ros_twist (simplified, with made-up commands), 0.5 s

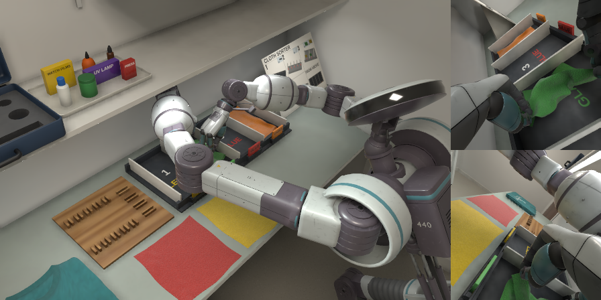R 753 80 106, 4 15 -99, -4 99 15, 0, tips 20 45 152, 26 58 153, 7 59 154. L 931 66 50, 4 26 -96, -3 97 26, 0, tips 22 -51 153, 31 -67 155, 6 -62 153. Base. Camera -143 965 1131, 53 -57 -63, -72 -69 2

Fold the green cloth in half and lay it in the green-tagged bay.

right_twist: {linear: {x: -0.003, y: 0.047, z: -0.038}, angular: {x: 0.00, y: 0.07, z: 0.01}}
right_gripper: {position: 0.000}
right_thumb: {thumb_x: 0.000, thumb_y: 0.000, thumb_z: 0.000}
right_index: {index_x: 0.000, index_y: 0.000, index_z: 0.000}
right_middle: {middle_x: 0.000, middle_y: 0.000, middle_z: 0.000}
left_twist: {linear: {x: 0.000, y: 0.046, z: -0.026}, angular: {x: 0.11, y: 0.01, z: 0.00}}
left_gripper: {position: 0.000}
left_thumb: {thumb_x: 0.000, thumb_y: 0.000, thumb_z: 0.000}
left_index: {index_x: 0.000, index_y: 0.000, index_z: 0.000}
left_middle: {middle_x: 0.000, middle_y: 0.000, middle_z: 0.000}
cmd_vel: {linear: {x: 0.000, y: 0.000}, angular: {z: 0.000}}
